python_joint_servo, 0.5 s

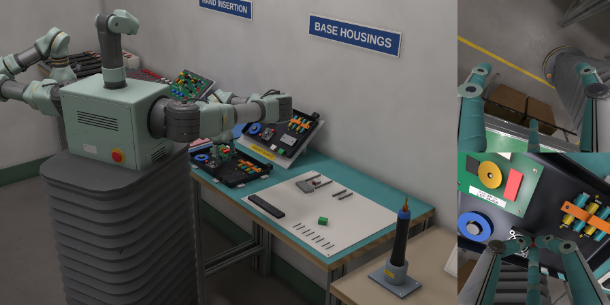R joints 82 27 -98 105 -130 97 -10, 460 -89 817, 0 0 -100, -51 -86 0, 7, tips 0 -13 145, 9 5 144, -10 6 144. L joints 113 97 -79 138 -127 151 -71, 219 422 1041, 0 0 -100, 56 -83 0, 142, tips 0 82 147, 71 -41 147, -71 -41 147. Torso joints 330. Base. Camera -1076 -987 1711, 78 44 -44, 48 -88 -2
right.servo_j([1.433, 0.465, -1.705, 1.826, -2.261, 1.692, -0.170])
right.gripper.move(0.007)
right.move_thumb(0.000, -0.013, 0.145)
right.move_index(0.009, 0.005, 0.144)
right.move_middle(-0.010, 0.006, 0.144)
left.servo_j([1.976, 1.689, -1.377, 2.416, -2.224, 2.631, -1.247])
left.gripper.move(0.142)
left.move_thumb(0.000, 0.082, 0.147)
left.move_index(0.071, -0.041, 0.147)
left.move_middle(-0.071, -0.041, 0.147)
torso.move(0.330)
base.move(0.000, 0.000, 0.000)

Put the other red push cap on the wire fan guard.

right.servo_j([1.453, 0.468, -1.699, 1.836, -2.248, 1.707, -0.173])
right.gripper.move(0.009)
right.move_thumb(0.000, -0.014, 0.145)
right.move_index(0.010, 0.006, 0.145)
right.move_middle(-0.011, 0.007, 0.144)
